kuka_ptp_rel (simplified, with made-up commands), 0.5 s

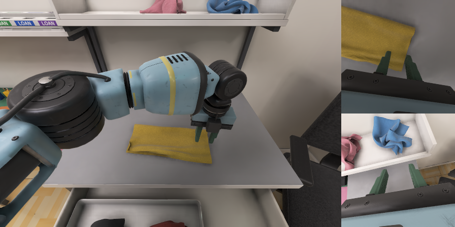R joints 155 26 -70 62 71 -95 33, 685 -234 569, 70 -1 -71, -2 -100 -1, 50. L joints 131 -10 -95 64 97 -90 68, 526 -109 160, -1 5 -100, -9 -99 -5, 35. Torso joints 257. Base. Head 0 42. Camera 242 0 523, 74 0 -67, 0 -100 0

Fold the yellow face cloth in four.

R: PTP_REL {A1 0.26, A2 -0.79, A3 0.22, A4 -1.65, A5 -0.05, A6 0.49, A7 -1.37}
L: PTP_REL {A1 -0.22, A2 -0.82, A3 -0.15, A4 -1.05, A5 -0.21, A6 -0.09, A7 0.04}
